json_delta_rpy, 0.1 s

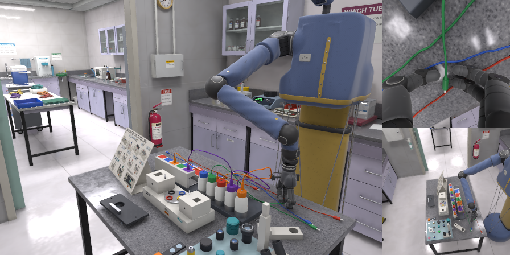R 554 75 3, -1 0 -100, -75 -67 0, 24, tips 0 -24 158, 15 22 160, -15 23 160. Base. Camera 1669 499 690, -71 -65 -27, -68 74 -1

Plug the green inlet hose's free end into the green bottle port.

{"arm": {"position": {"x": 0.1, "y": -0.2, "z": -2.0}}}
